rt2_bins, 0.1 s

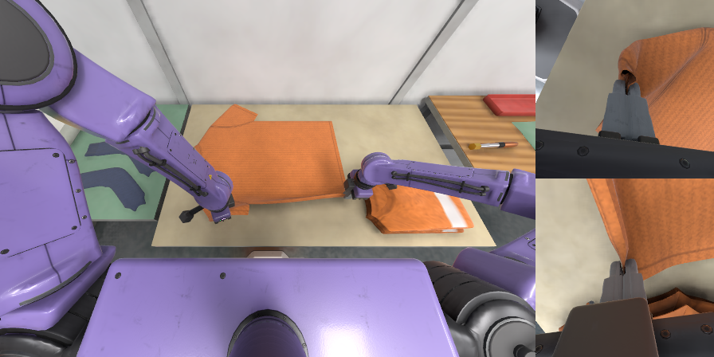R 385 -314 854, 2 0 -100, 100 0 2, 4. L 295 161 906, 3 16 -99, 92 38 9, 3. Base. Head 0 62. Camera 114 0 1501, 47 0 -88, 0 -100 0

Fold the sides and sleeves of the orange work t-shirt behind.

0 131 128 131 129 129 128 255 135 128 134 131 129 124 255 128 128 128 128 128
